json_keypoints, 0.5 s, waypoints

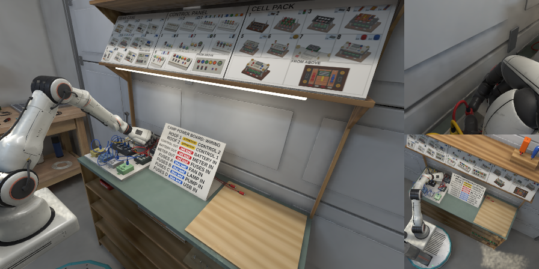R 793 177 61, 55 26 -79, 43 -90 1, 0, tips 23 51 155, 26 79 157, 9 64 89, -15 61 79, -31 60 72. Base. Camera 6 -764 662, 77 49 -40, 56 -83 6
{"arm": {"points": [727.1, 146.1, 156.3, 788.9, 185.8, 60.9, 797.5, 167.8, 61.1], "thumb": [23.3, 51.1, 154.9], "index": [26.3, 78.6, 157.4], "middle": [9.1, 63.9, 89.1], "ring": [-14.8, 61.1, 79.2], "little": [-31.4, 60.0, 71.8]}, "base": [0.0, 0.0, 0.000]}

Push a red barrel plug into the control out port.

{"arm": {"points": [711.1, 124.3, 156.4, 772.9, 164.3, 61.1, 781.8, 145.8, 61.3], "thumb": [25.5, 60.0, 151.0], "index": [27.3, 69.4, 152.3], "middle": [9.1, 63.9, 88.2], "ring": [-14.3, 60.9, 79.5], "little": [-30.7, 59.9, 71.8]}, "base": [0.0, 0.1, 0.000]}
